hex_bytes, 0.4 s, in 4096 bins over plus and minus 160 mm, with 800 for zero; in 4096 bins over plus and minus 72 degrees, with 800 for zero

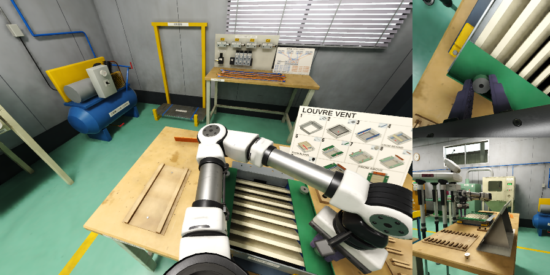R 300 466 115, 1 100 0, -55 0 83, 25. Base. Head 0 39. Camera 550, 0 63 78, 100 0 0

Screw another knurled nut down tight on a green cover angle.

800800800800800800A1E800800800800800
